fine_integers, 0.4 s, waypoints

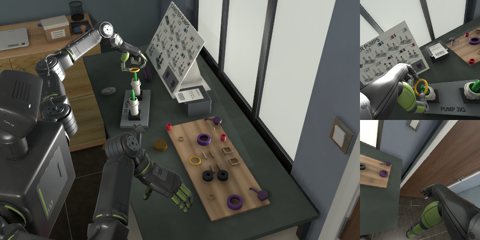R 426 -1 281, 0 0 -100, 100 0 0, 96, tips 15 -12 123, 21 106 124, 4 106 125, -13 107 122, -28 104 102. L 146 765 165, 10 -19 -98, -86 -51 1, 24, tips 17 -20 107, 16 -73 108, 6 -45 63, -10 -42 56, -22 -42 51. Base. Camera 565 -705 1183, -11 75 -65, 99 15 0
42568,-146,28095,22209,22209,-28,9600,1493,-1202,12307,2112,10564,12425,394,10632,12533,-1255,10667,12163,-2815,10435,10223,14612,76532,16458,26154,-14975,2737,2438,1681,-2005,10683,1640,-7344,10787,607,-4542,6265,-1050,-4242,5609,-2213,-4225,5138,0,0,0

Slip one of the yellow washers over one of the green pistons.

42653,-159,28058,22208,22215,-16,9600,1492,-1200,12307,2112,10562,12425,393,10631,12533,-1256,10666,12164,-2816,10434,10224,14559,76646,12323,26191,-14960,2675,878,1689,-2893,10395,1761,-6436,10484,607,-4544,6256,-1069,-4262,5576,-2150,-4139,5200,-11,-5,3
